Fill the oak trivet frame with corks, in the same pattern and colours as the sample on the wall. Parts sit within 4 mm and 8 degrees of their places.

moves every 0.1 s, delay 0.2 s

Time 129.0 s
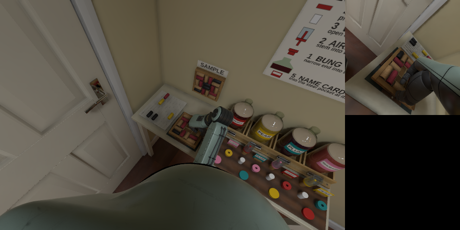C555 R536691354524597504418517555011t519535649i520577650m508552587r487549578e515664268 E521555

R486485523
R478488535501500502500
R473493541501500503500
R472498543502500503500
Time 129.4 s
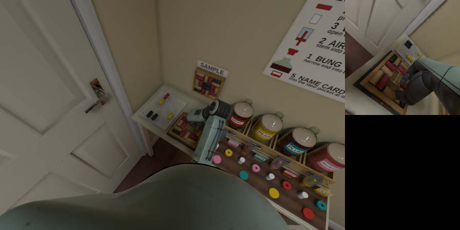C555 R532685361523597505418516555010t520535649i521577650m508552589r487549579e516662274 E521555

R472499543503500503500
R472499543503500503500
R472500543503500503500
R472500544503500503500
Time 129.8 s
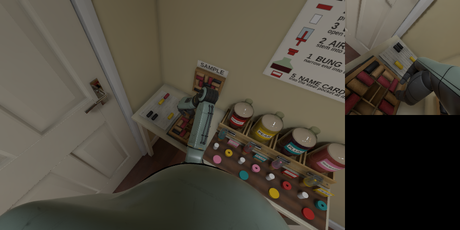C555 R519684380519598507418511556010t520535649i521577650m508552589r487549579e515657286 E521555

R472500544
R472500543503500502500
R472500543503500503500
R472501543503500503500
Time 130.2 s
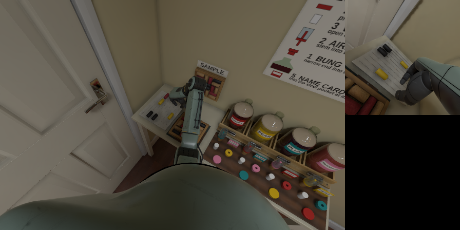C555 R507684400515598509417508556010t520535649i521577650m508552589r487549579e513651299 E521555

R473503542503500503500
R475507539503501503500
R480509532503501502500
R485510524503500501500
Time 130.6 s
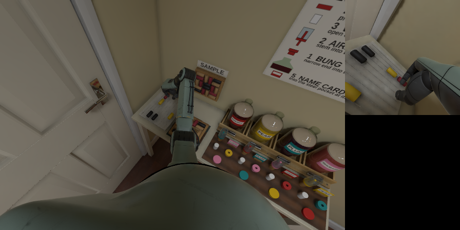C555 R495685418511599511417503556010t520535649i521577650m508552589r487549579e509640313 E521555

R491507514
R496504506502500501500
R500503502
hold
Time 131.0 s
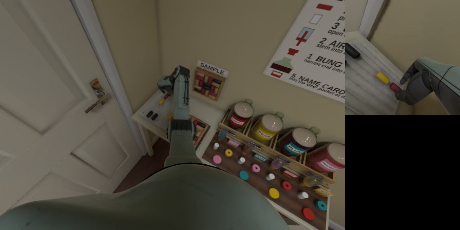C555 R489688428510599513417501556010t520535649i521577650m508552589r487549579e507632321 E521555

hold
R500500500
hold
hold
R500507500
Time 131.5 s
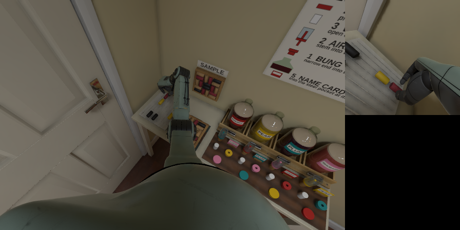C555 R489689428509599514417500556010t520535649i521577650m508552589r487549579e507632321 E521555

R500513500
R500513500
R500509500
R500505500
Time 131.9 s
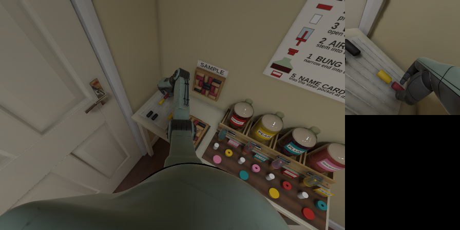C555 R488693428509599514417500556010t520535649i521577650m508552589r487549579e507632321 E521555

hold
hold
hold
R500500500t500501500i501497500
R500501500t500505500i501494500
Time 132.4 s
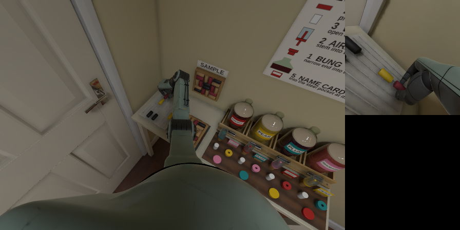C555 R488695428509599514417500556010t520535649i521577650m508552589r487549579e507632321 E521555

hold
Rt500501500i500497499
Rt500504499i500494498m500500499r500500499
R500500500t501507498i501491497m500500496r500500496
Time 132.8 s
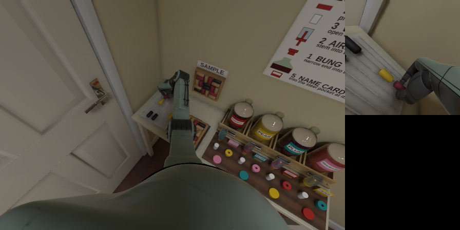C555 R488695428509599514417500556008t519537649i521574651m508552589r487549579e507632321 E521555

R500495500t501508498i501492498
R501490499t501509498i502491498m500500496r500500496
R503484496i501492498m500500496r500500497
R506481490499500499500m500500496r500500497
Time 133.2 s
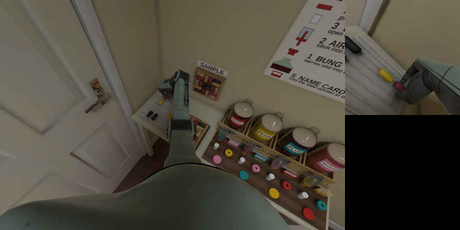C555 R488694428509599514417500556007t520536649i521573650m508552586r487549576e507632321 E521555

R512482479498500498500m500500496r500501497
R518485469498500497500
R522491462497499497500m500500496r500501497
R525496459497499496500
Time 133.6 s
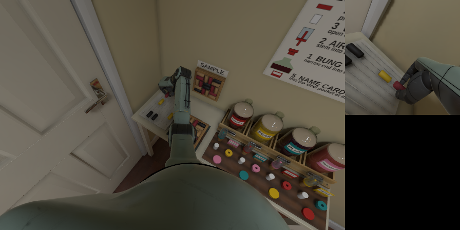C555 R492686423511598514417501556007t519536649i521573650m508553582r487549572e508636317 E521555

R527500457497500496500m500500497r500501497
R527502456496500496500m500501498
R526501456496500496500
R526501456496500496500m500501498r500501499
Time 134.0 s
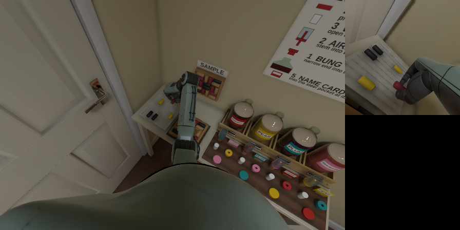C555 R502683405516598511417507556007t519536649i521573650m508553578r487550569e510647304 E521555

R526501456496500496500
R527501456496500496500
R527501456496500496500
R526501457496500496500
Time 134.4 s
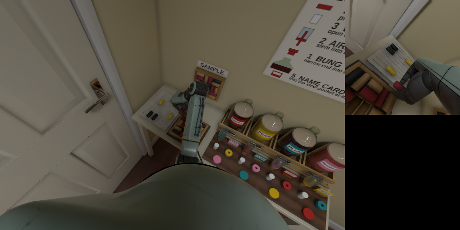C555 R514684386521597508418513556008t519536649i521573650m508554576r487552568e513655291 E521555

R524502459496500496500
R522504463496500497500
R517507472497500497500
R512510482497500498500
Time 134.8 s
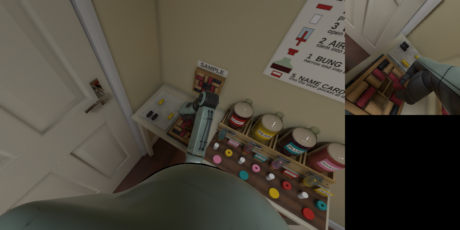C555 R525684367526596504419520555008t519536649i521573650m508554575r487552568e514660279 E521555

R506512490
R503512496
R501508499
R500504500
